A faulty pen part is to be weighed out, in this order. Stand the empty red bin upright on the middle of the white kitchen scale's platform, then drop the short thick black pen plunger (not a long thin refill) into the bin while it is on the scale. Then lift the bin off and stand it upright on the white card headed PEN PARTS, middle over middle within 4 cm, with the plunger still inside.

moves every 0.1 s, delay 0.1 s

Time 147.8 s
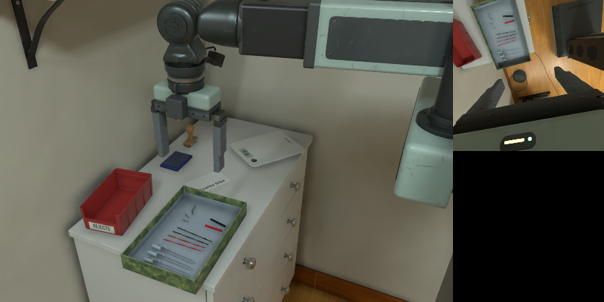C531 R483615426500600500590500456110e507548419

hold
R500501500
R500505500e500505500
R500509500e500510500
R500514500e500514500
R500519500e500519500
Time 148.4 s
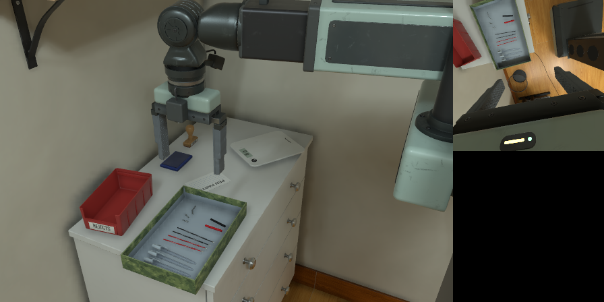C531 R483618426500600500590500456110e507552419

R500524500e500522500
R500527500e500523500
R500529500e500522500
R500529500e500522500
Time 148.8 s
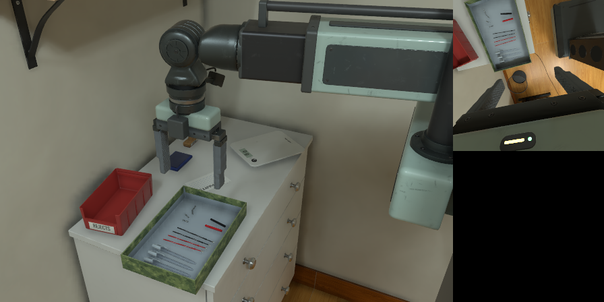C531 R482627426500600500590500456110e507561419

R500528500e500522500
R500530500e500522500
R500529500e500522500
R500529500e500522500
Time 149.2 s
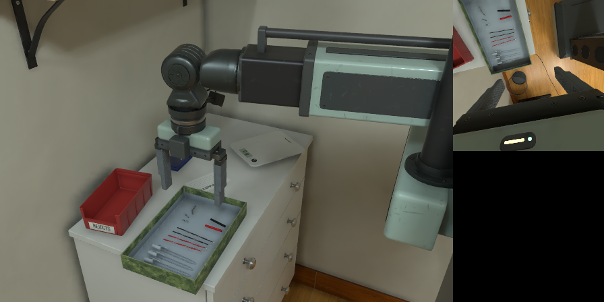C531 R482637426500600500590500456110e506571419

R500529500e500522500
R500529500e500522500
R500528500e500522500
R501528500e500522500
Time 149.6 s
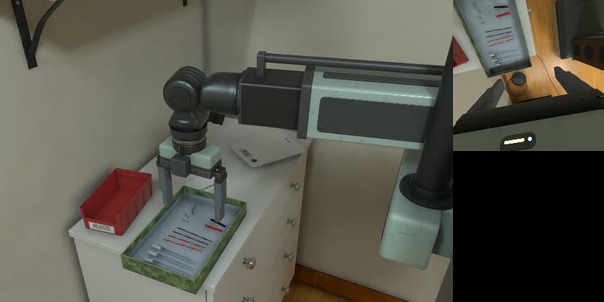C531 R482647426500600500590500456110e506581419

R501529500e500522500
R500529500e500522500
R500529500e499522500
R500529500e500522500
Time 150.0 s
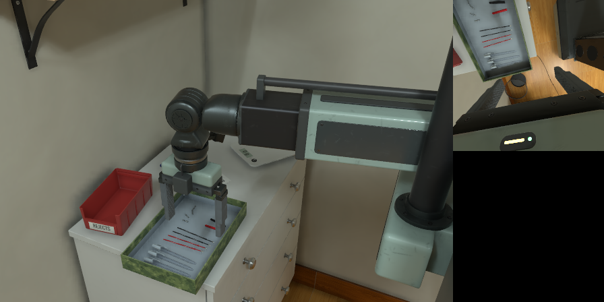C531 R483659426500600500590500456110e507591419

R500528500e500522500
R500528500e500522500
R500528500e500522500
R500528500e500522500
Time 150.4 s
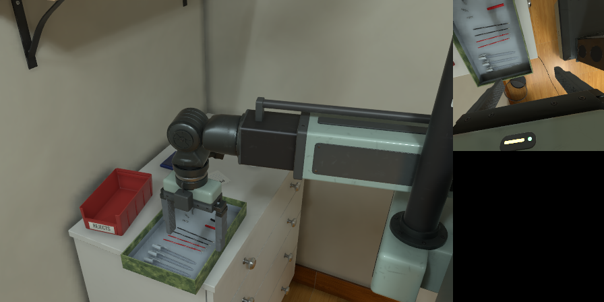C531 R483668426500600500590500456110e507601419

R500526501e500522500
R500521501e500522500
R500515500e500515500
R500508500e500508500
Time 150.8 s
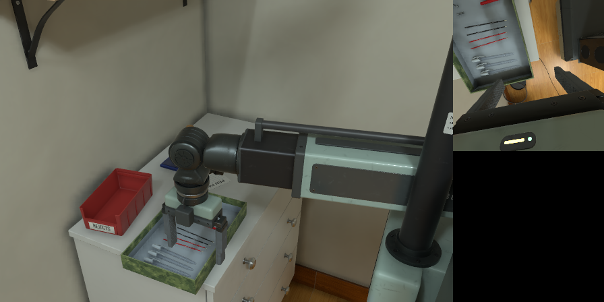C531 R482677426500600501590500456110e506610419

R500502500
hold
hold
hold
R493499511500499500460
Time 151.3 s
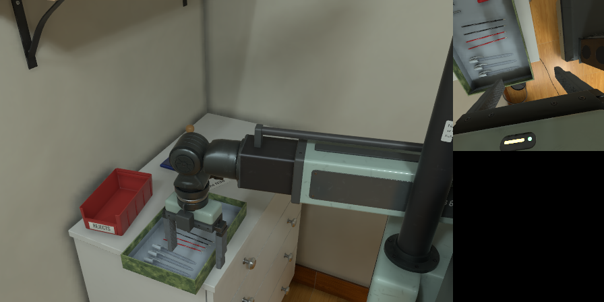C531 R482678426500600500590500456110e506611419

R484499523500498500460
R475500534500497500460
R471500541500497500500
R469500544500497500500
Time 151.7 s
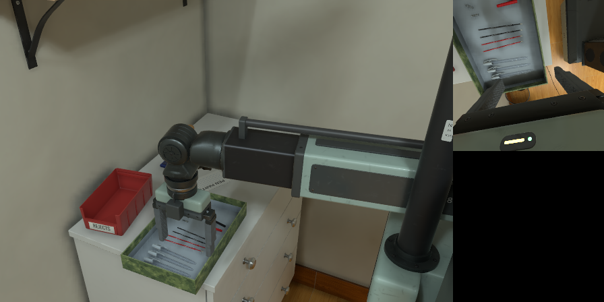C531 R473678439501600500591499459096e496611431

R469500544501497501460
R469500544501496501473
R469500544501496501500
R469500544501497500500
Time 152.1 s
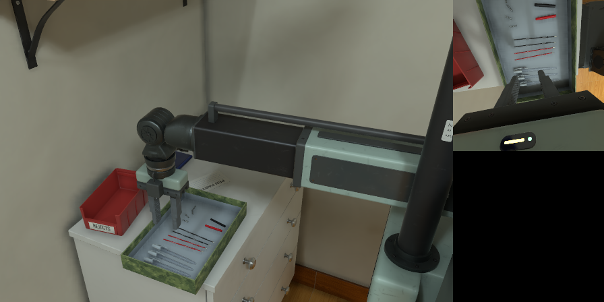C531 R460678458501600500593499464043e482611448

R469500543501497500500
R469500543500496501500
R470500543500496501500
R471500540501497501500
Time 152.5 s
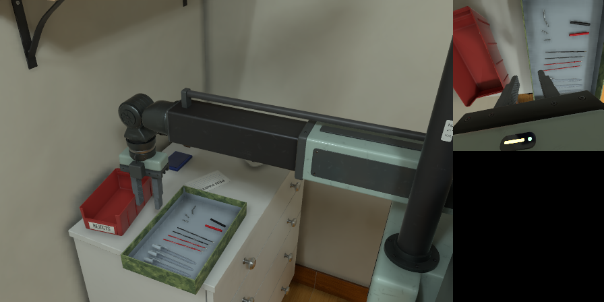C531 R446678476501600500595499469043e468611465

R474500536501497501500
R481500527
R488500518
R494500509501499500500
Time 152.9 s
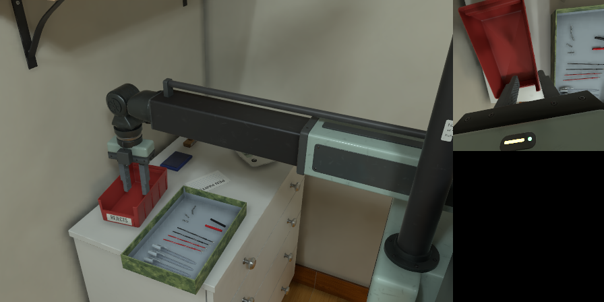C531 R438678488500600500596500472043e459611476

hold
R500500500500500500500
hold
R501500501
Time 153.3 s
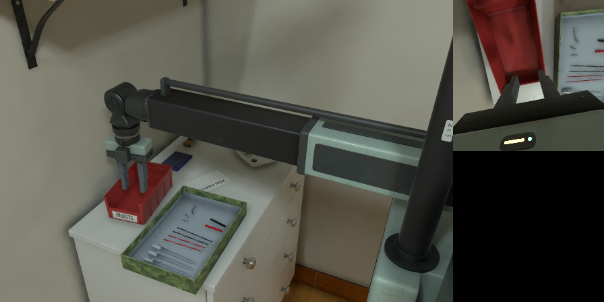C531 R437678489501600500596499473043e459611477

R508500507
R516500515500501500500
R525500522
R528500524500501500500
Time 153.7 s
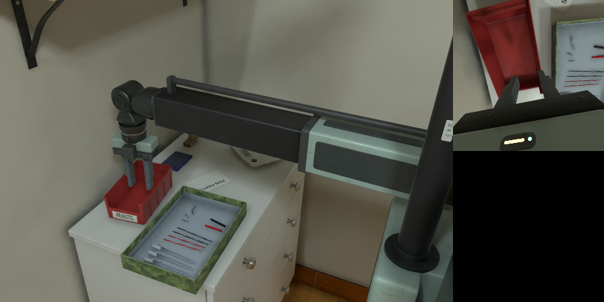C531 R443678495501600500596500472043e464611481

R523500521
R515500513
R507500506
R502500502
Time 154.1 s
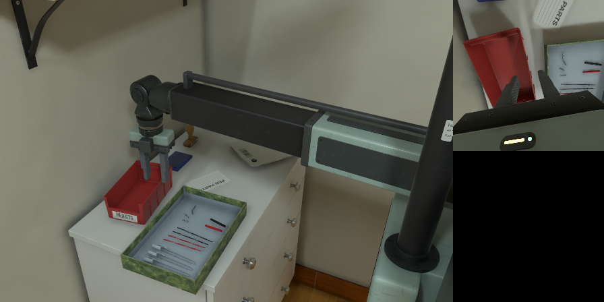C531 R451678501500600500596500471043e471611487

hold
hold
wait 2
R500503500
R500509500e501510499
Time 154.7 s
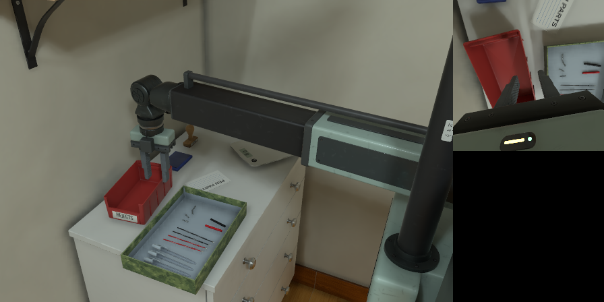C531 R450678501501600500596500471043e471611487

R500517500e501517499
R500523500e501521499
R500523500e501523499
R500518500e501518500
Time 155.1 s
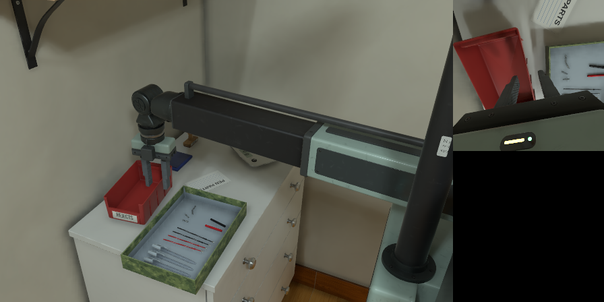C531 R450687501501600500596500471043e471619487

R500509500e501509500
hold
hold
R500499500500500500460
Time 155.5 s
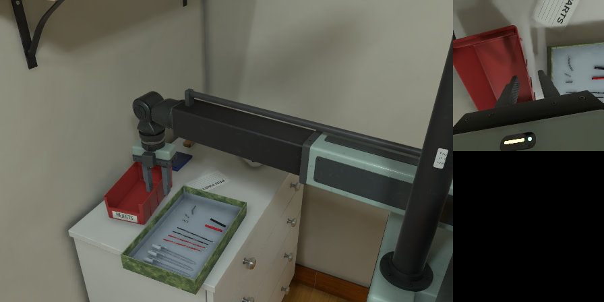C531 R450689501501600500596500471043e471622487

R500499500500500500460
R500500500500500500460
R500500500500500500469
hold
hold
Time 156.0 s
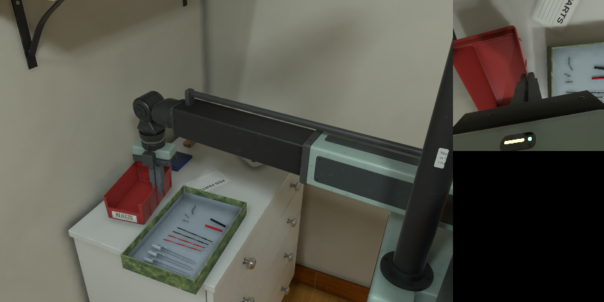C531 R450689501499600501596501471003e471622487

hold
hold
hold
hold
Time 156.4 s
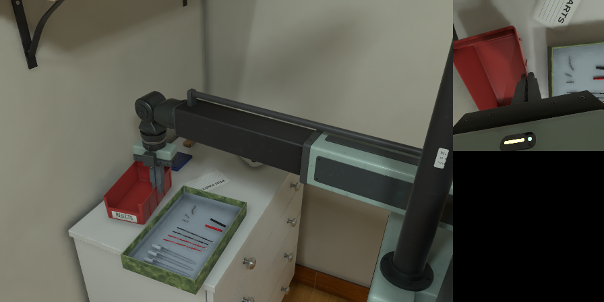C531 R450689501498600501596502471003e472622487

R501498500
R501492500e495492501
R501484500e496484501
R499476500e499479500
R500471500e501477499
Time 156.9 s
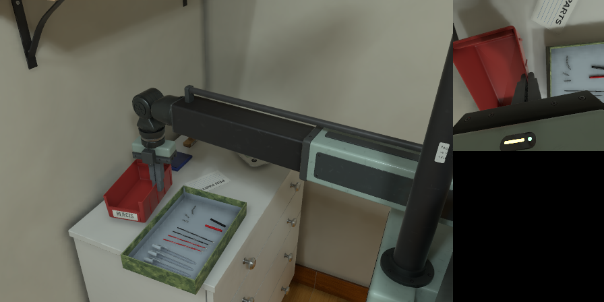C531 R450683501501600500596499471003e471616487

R500471499e502477499
R500472500e502478499
R500478500e502479499
R500487500
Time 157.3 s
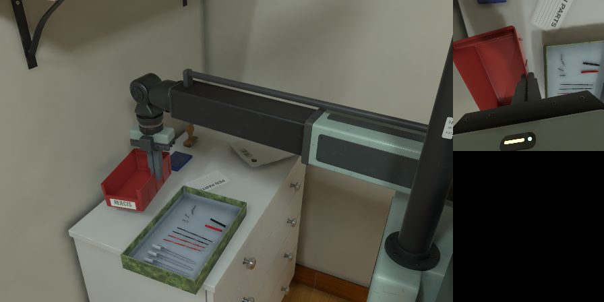C531 R450673501501600500596499471003e471606487

hold
R500501500
hold
hold
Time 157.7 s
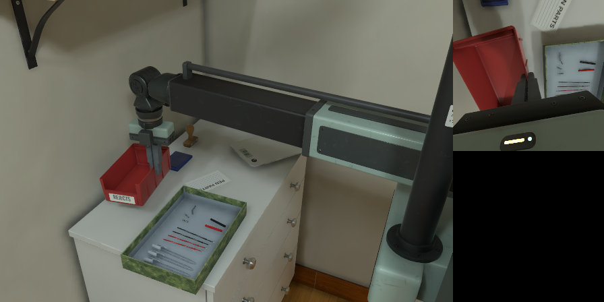C531 R450672501501600500596499471003e471605487

R511500509500498501500
R523500519500496501500
R535499528500493501500
R541500533501491500500
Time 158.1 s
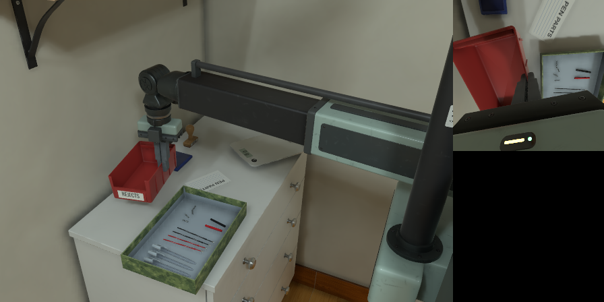C531 R461672510500600500598500479003e479605493

R544500535501491500500
R544500535500491500500
R544500535500491500500
R544500536501491499500
